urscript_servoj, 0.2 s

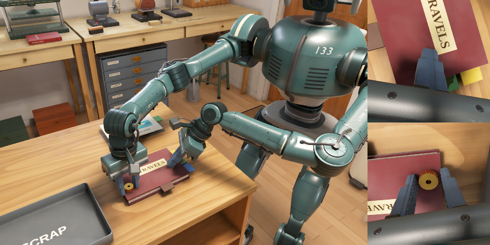R joints 76 16 -65 41 -115 93 120, 631 -205 41, 0 0 -100, 99 -16 0, 34. L joints 66 -3 -81 82 -137 69 41, 481 -183 41, 41 -39 -82, -69 -72 0, 0. Torso joints 383. Base. Camera 956 269 617, -63 -54 -55, -66 75 1
servoj([1.3231, 0.2777, -1.1360, 0.7123, -2.0028, 1.6236, 2.1014]) # right
rq_move(177) # right
servoj([1.1536, -0.0561, -1.4062, 1.4253, -2.3979, 1.2056, 0.7072]) # left
rq_move(255) # left
set_torso([0.383])
set_base([0.000, 0.000, 0.0000])

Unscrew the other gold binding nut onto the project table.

servoj([1.3124, 0.2721, -1.1072, 0.7148, -2.0367, 1.6330, 2.6237]) # right
servoj([1.1508, -0.0585, -1.4094, 1.4162, -2.3951, 1.2042, 0.7035]) # left
set_base([0.000, 0.000, -0.0001])
